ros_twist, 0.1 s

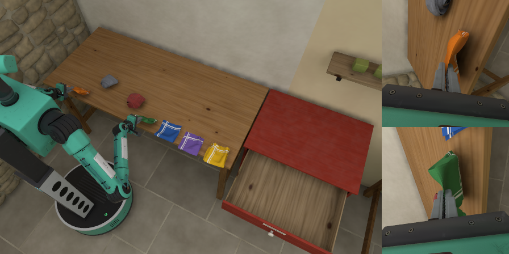R 463 -301 901, 82 1 -58, -58 -1 -82, 3. L 465 268 900, 82 2 -56, -56 -3 -83, 4. Base. Camera -219 -1088 2385, 45 27 -85, 46 -88 -4

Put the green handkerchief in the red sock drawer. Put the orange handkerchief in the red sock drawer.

right_twist: {linear: {x: 0.022, y: 0.002, z: 0.073}, angular: {x: 0.00, y: 0.20, z: -0.07}}
right_gripper: {position: 0.000}
left_twist: {linear: {x: 0.011, y: -0.005, z: 0.060}, angular: {x: 0.01, y: 0.13, z: -0.07}}
left_gripper: {position: 0.005}
cmd_vel: {linear: {x: 0.000, y: 0.000}, angular: {z: 0.00}}
